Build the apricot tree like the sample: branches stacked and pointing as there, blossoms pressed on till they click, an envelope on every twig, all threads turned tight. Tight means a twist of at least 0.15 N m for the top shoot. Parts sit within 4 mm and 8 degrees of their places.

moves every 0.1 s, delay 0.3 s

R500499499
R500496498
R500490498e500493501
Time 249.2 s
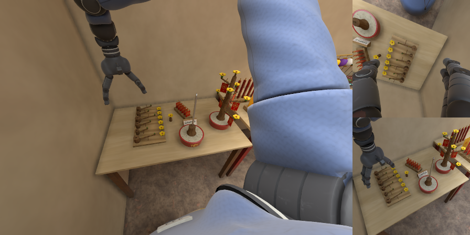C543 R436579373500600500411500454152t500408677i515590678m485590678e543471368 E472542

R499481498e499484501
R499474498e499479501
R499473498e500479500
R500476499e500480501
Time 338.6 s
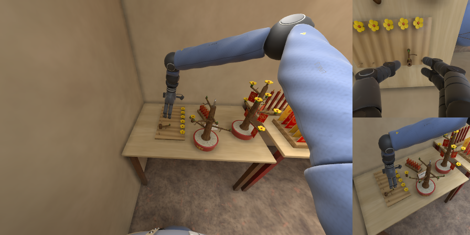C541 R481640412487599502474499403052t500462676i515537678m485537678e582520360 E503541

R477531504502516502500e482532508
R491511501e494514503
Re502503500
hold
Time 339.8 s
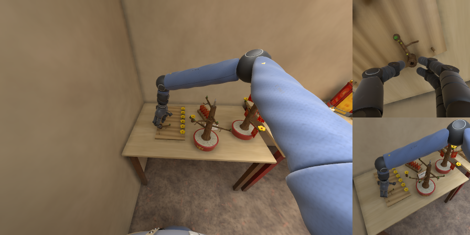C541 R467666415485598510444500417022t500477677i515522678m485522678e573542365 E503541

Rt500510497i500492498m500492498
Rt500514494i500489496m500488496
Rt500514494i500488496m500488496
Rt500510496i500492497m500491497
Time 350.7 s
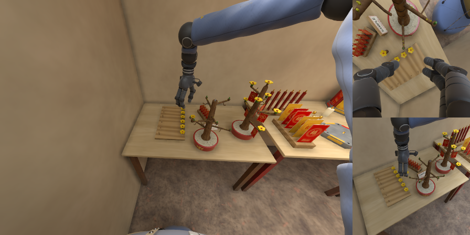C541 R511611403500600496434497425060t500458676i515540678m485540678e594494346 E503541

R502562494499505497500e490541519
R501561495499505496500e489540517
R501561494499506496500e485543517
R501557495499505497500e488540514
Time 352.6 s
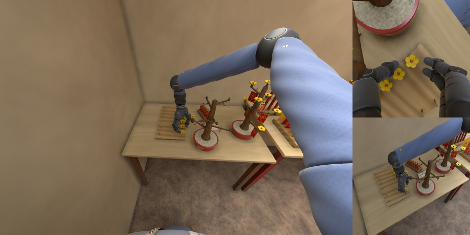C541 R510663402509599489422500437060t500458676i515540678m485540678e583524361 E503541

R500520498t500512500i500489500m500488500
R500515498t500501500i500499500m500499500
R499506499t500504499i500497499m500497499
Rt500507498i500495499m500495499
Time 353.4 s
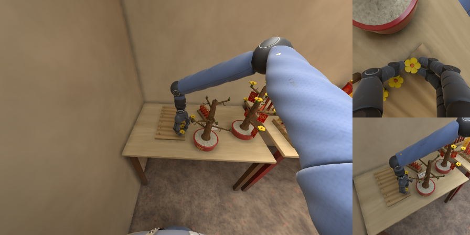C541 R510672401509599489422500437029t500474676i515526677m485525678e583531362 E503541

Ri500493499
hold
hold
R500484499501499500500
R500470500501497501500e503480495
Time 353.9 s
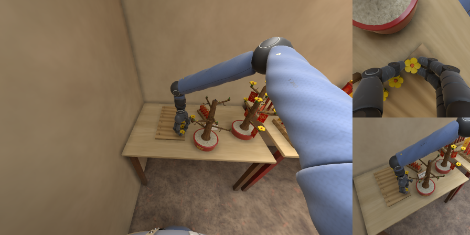C541 R510672401509599489422500437029t500474676i515525678m485525677e583531362 E503541

R499460500500491502500
R499458500499484502500
R500454501500475503500
R501452501500469504500
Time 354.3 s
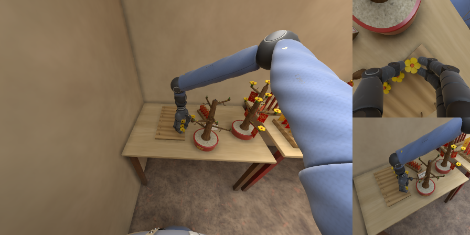C541 R511662401508599490426500432029t500474676i515525678m485525677e584523360 E503541

R504450501500465505500e508458483
R506450501501464505500
R511450501501463504500
R514453499501464504500
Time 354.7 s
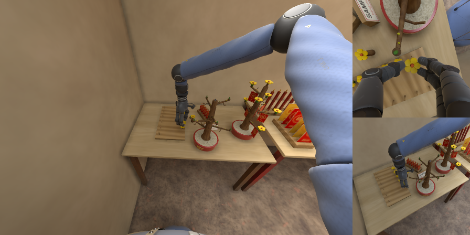C541 R511643402506600494461496408029t500474676i515525678m485525677e588506354 E503541

R515456499502465503500e516465477
R515461499502467503500e514469478
R512472499501473502500e510479483
R509483500501480501500e508488489
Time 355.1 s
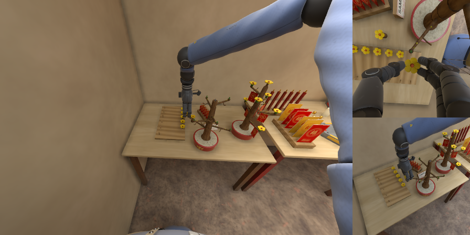C541 R517623402502600499514498401029t500474676i515525678m485525677e595489344 E503541

R504493499501490500500
R501497499500497500500
hold
hold
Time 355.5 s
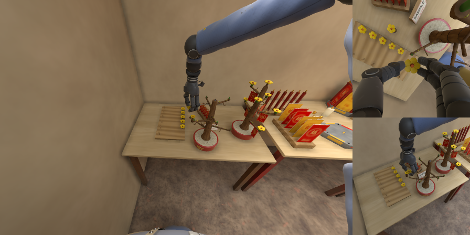C541 R521615403500600501542501409029t500474676i515525678m485525677e598482338 E503541

hold
hold
hold
R499499498
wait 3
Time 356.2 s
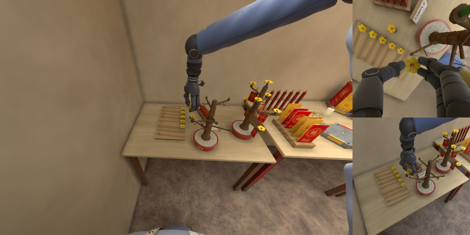C541 R521615402500600500542500409029t500474676i515525678m485525677e598482338 E503541

R500510501500497500500t500510497i500491497m500492498e504515508
R501521502500494500500t500511497e509528514
R502526502500494500500i500490497m500491498e507527514
R502521502501495500500e502517509
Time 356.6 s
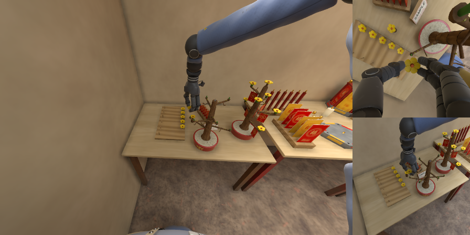C541 R521616403500600500544500410028t500474676i515525678m485525677e599484339 E503541

R500515499i500491497e499512507
R499510498
R499508499
R500508499
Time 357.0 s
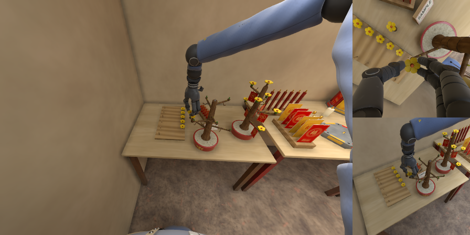C541 R522626403500600501550500414028t500474676i515525677m485525678e600491343 E503541

R499505500
R499501499
hold
hold
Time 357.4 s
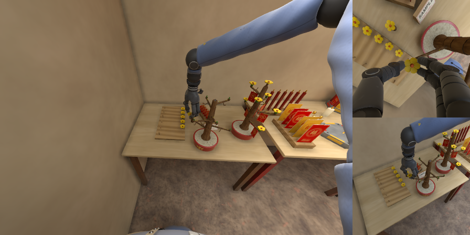C541 R522629403500600501550501414028t500474676i515524677m485524678e601493344 E503541

R499493499
R499486499
R498479498500502500500
R497475497500504500500
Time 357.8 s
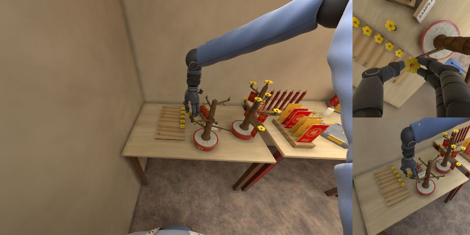C541 R522629403500600501550501414028t500474676i515524677m485524678e601493344 E503541

R496472496500505500500
R496473497500506500500
R497483498e497493497
R499493499499502499500
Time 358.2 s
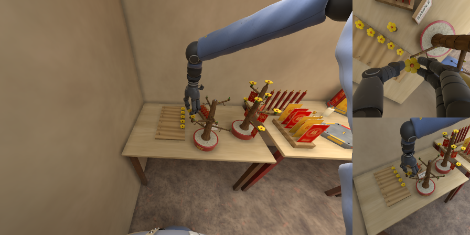C541 R522619403500600501546501411028t500474676i515524677m485524678e602489341 E503541

R499498499
R499499499500500500500
R499501499
R501510500500497500500
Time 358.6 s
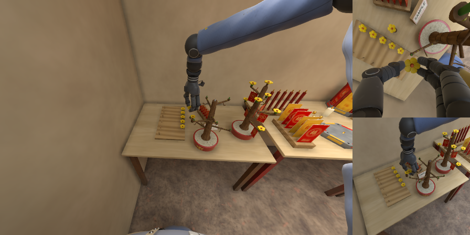C541 R521615402501600500542500409028t500474676i515524677m485524678e601486339 E503541

R502521501500494500500
R502524502501494500500
R501522501501495500500
R500516500
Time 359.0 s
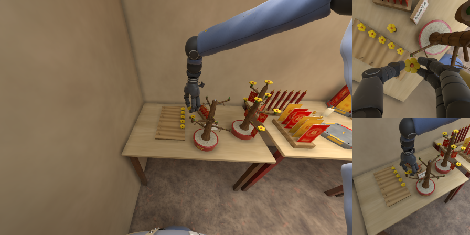C541 R522620403500600500546500411028t500474676i515524677m485524678e601489341 E503541

R500511499
R499508499
R499507499
R499504499
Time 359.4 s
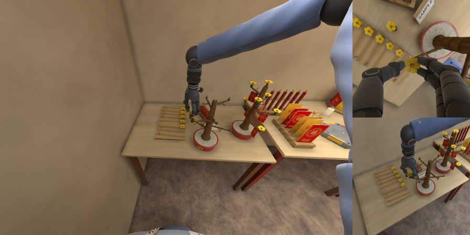C541 R522628403500600501550501414028t500474676i515524677m485524678e601493343 E503541

Re496500501
hold
hold
hold
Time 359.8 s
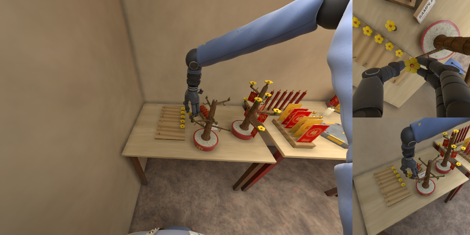C541 R522629403500600501550501414028t500474676i515524677m485524678e601494344 E503541

hold
hold
R500500498
R500499498
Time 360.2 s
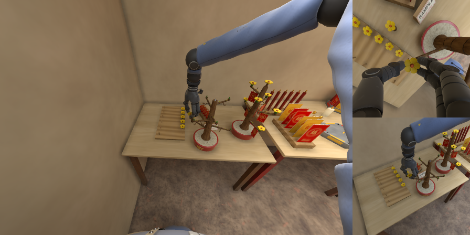C541 R522629403500600501550501414028t500474676i515524677m485524678e600493344 E503541

R499499498t500512496i500493498
R497498498
R498498499500499499500
hold
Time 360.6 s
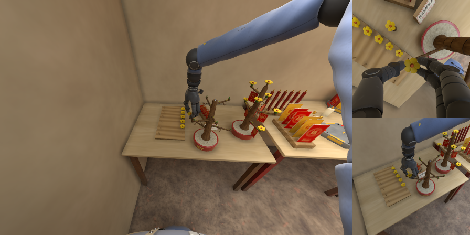C541 R522629403500600501550501414028t500474676i515524677m485524678e601493343 E503541

R499497500500500500500
R499498500
R500500500
hold
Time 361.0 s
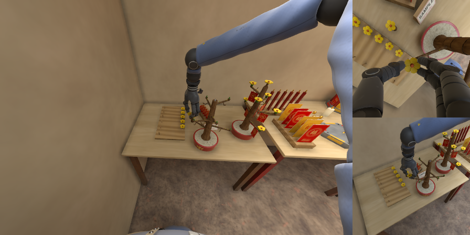C541 R522629403501600501551501414028t500474676i515525677m485524678e600492344 E503541

R499501499
hold
R499500499
hold
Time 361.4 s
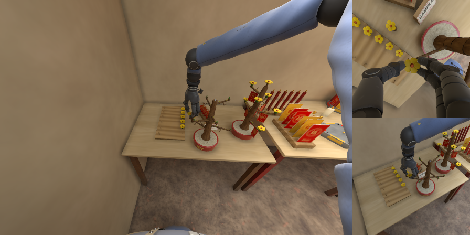C541 R522629404500600501551501414028t500474676i515525677m485524678e600493344 E503541

R499499500
R501498499
hold
R500498498
hold
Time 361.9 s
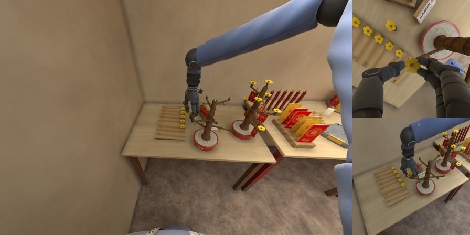C541 R522629404500600501551501414028t500474676i515525677m485525678e600493344 E503541

hold
R499499498
R499500498
R499501499
R499501499
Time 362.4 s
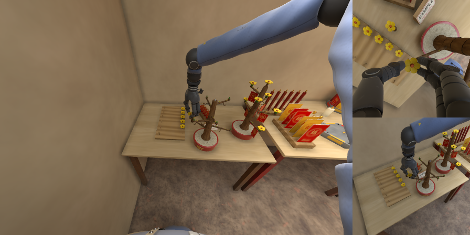C541 R523629403500600501551501414028t500474676i515525677m485525678e601493343 E503541

R499501499
R499501499
hold
R499500499
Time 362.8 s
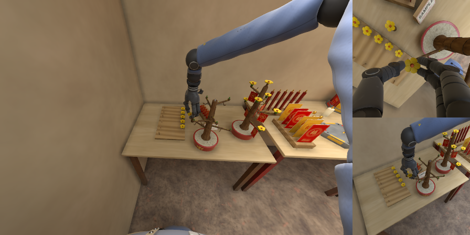C541 R523630403500600501551501414028t500474676i515525677m485525678e601493344 E503541

R499501499
R499501499
R499501499
hold
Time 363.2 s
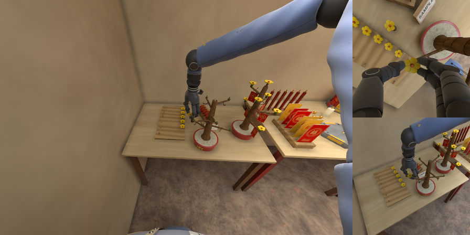C541 R523630403500600501551501414028t500474676i515525677m485525678e601494344 E503541

R499501499
hold
R499501499
R499501499i500492499m500491497
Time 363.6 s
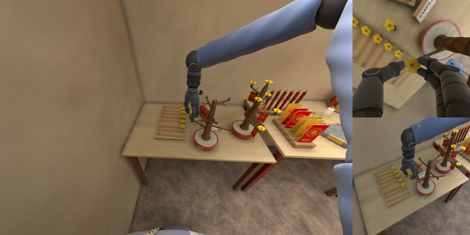C541 R522631403500600501551501414028t500474676i515525677m485525678e601494344 E503541

R500501499
R500502499
hold
R499501499
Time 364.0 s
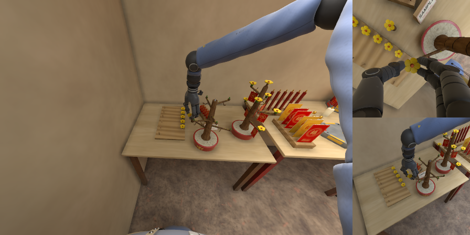C541 R522632403500600501551501414028t500474676i515525677m485525678e600495345 E503541

hold
R499499499
hold
hold
hold
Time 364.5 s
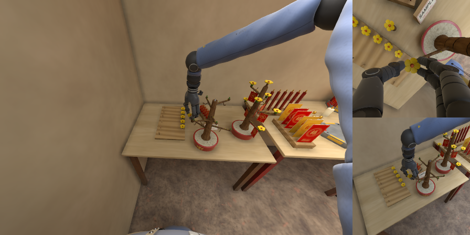C541 R522632403500600501551501414028t500474676i515525678m485524678e600495345 E503541

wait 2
R499501499
R499503499
R499504499
R499504499
hold
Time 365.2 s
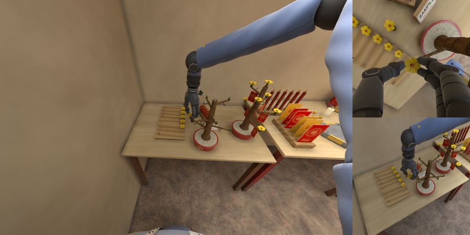C541 R522632403501600501551501414028t500474676i515525678m485524678e600495345 E503541

hold
R500500499
R500496499
R500494498
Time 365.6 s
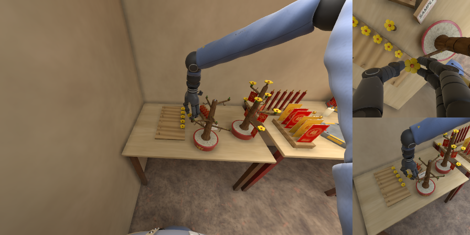C541 R522632404501600501551501414027t500475676i515524678m485524678e600495345 E503541

R499493498
hold
R499497499
hold
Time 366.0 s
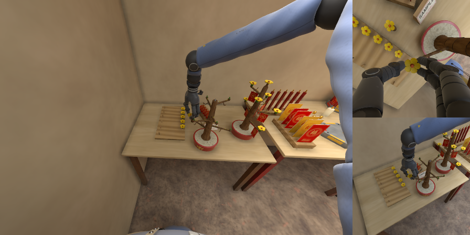C541 R523631403501600501551501414028t500475676i515525678m485525678e601494344 E503541

hold
R499499499t500506499i500496499m500495499
R499500499t500499500i500499500m500499500
Rt500499500i500502500m500501500
Rt500498500i500503500m500503500
R499499499t500497500i500504500m500504500
hold
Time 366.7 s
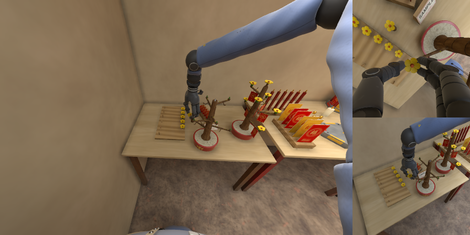C541 R523631403500600501551501414030t500473677i515525678m485525678e601494344 E503541

hold
R493488503500498500500t500497500i500504500m500503500
R486478508500494500500t500489500i500511500m500511500
R476476514500490499500t500489500
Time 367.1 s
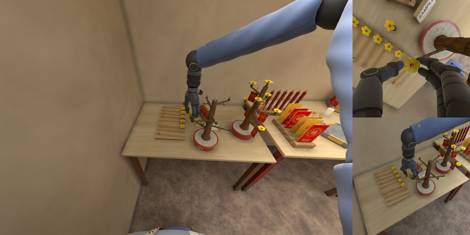C541 R522631403500600501551501414037t500470677i515529678m485529678e601494344 E503541

R467482519500486499500i500507500e462492508
R458488525500482500500e452495511
R453491529500480500500
R452492529500479500500
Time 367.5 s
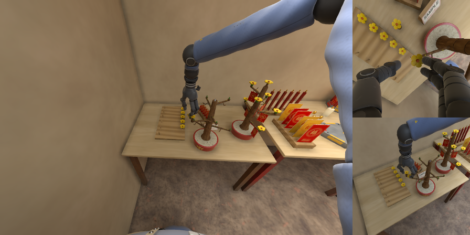C541 R515623408501600501560500420056t500460677i515539678m485539678e590490345 E503541

R454494527501479500500
R465502521501478500500
R480513513501479500500e480520512
R499526504501479501500e501524512
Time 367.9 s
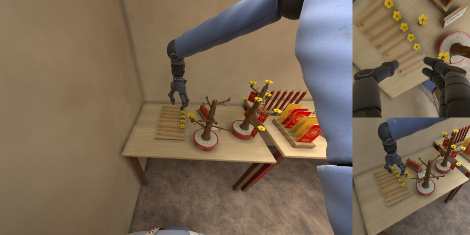C541 R497620420501600500581499441059t500458677i515540678m485540678e568490349 E503541

R514537496501479501500e517527512
R524544490500479500500e526530511
R527546487500479500500e532536512
R529547486500479500500e533536510
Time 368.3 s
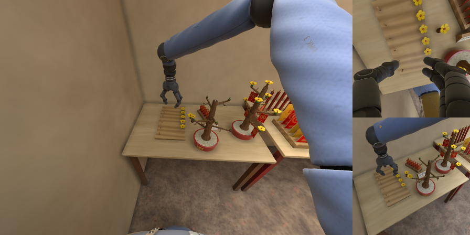C541 R491628425501600500595499469059t500458677i515540678m485540678e565497353 E503541

R529547486500479500500e533537509
R528548486500479500500e530536507
R526545486500480500500e528537506
R516527491501487500500e518524503
